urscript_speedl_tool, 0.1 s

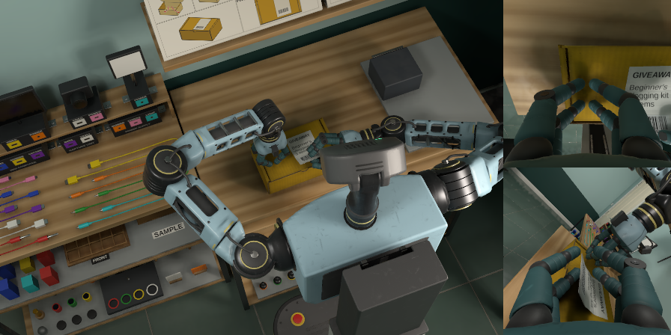R 49 1564 853, -96 13 -23, -25 -74 62, 17, tips 18 -16 131, 19 16 131, -19 16 131, -19 -16 131. L -69 1595 877, -2 100 5, 94 0 34, 5, tips 19 10 131, 19 -11 131, -19 -10 131, -19 10 131. Base. Camera 2504, -7 88 47, 100 8 0

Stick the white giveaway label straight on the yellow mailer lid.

speedl(in_tool([0.002, -0.003, -0.002, 0.00, 0.00, 0.00]), a=5) # right
rq_move(217) # right
set_thumb([0.000, 0.000, 0.000]) # right
set_index([0.000, 0.000, 0.000]) # right
set_middle([0.000, 0.000, 0.000]) # right
set_ring([0.000, 0.000, 0.000]) # right
speedl(in_tool([0.000, 0.000, 0.000, 0.00, 0.00, 0.00]), a=5) # left
rq_move(245) # left
set_thumb([0.000, 0.000, 0.000]) # left
set_index([0.000, 0.000, 0.000]) # left
set_middle([0.000, 0.000, 0.000]) # left
set_ring([0.000, 0.000, 0.000]) # left
set_base([0.000, 0.000, 0.00])
